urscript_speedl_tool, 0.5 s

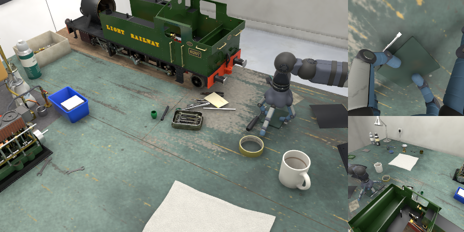R 336 845 904, 0 100 0, 81 0 -58, 34, tips 0 -24 132, 115 0 129, 1 26 133, -114 0 129. Base. Camera 849, -4 67 74, 100 6 0

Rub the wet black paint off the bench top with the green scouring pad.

speedl(in_tool([-0.042, 0.060, 0.001, 0.00, 0.00, 0.00]), a=5)
rq_move(194)
set_thumb([0.000, 0.000, 0.000])
set_index([0.000, 0.000, 0.000])
set_middle([-0.002, -0.001, -0.003])
set_ring([0.000, 0.000, 0.000])
set_base([0.000, 0.000, 0.000])
